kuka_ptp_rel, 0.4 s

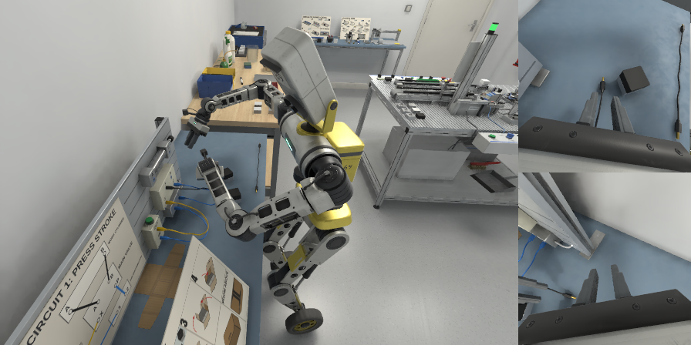R joints 84 86 -90 106 -86 47 -11, 480 -374 156, 54 29 -79, 48 -88 0, 24. L joints 59 -1 -74 81 -110 62 -22, 388 -206 75, -5 -63 -78, -100 8 0, 24. Torso joints 400. Base. Camera 374 718 834, -17 -76 -62, -98 20 2

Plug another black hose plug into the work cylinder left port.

R: PTP_REL {A1 0.00, A2 -0.03, A3 0.00, A4 -0.05, A5 0.02, A6 0.00, A7 -0.02}
L: PTP_REL {A1 -0.76, A2 -1.22, A3 -0.39, A4 -2.56, A5 0.37, A6 -1.37, A7 -2.03}
